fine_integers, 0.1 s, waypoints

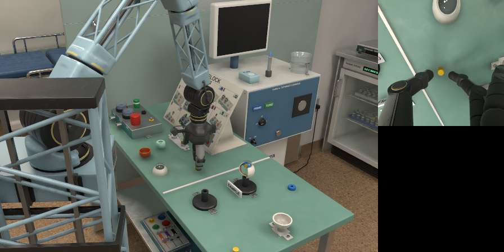R 423 -380 42, 5 1 -100, 99 10 5, 35, tips 0 -30 176, 30 123 159, 0 28 178, -30 122 159. Base. Camera -779 -287 790, 89 -4 -45, -5 -100 0
42343,-37971,4154,20883,23023,567,3493,0,-3007,17602,3034,12251,15901,0,2816,17813,-3034,12237,15911,0,0,0

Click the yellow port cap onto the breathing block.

42318,-37964,2930,20883,23021,663,3520,0,-3075,17594,3034,12532,15630,0,2844,17807,-3034,12561,15592,2,0,8
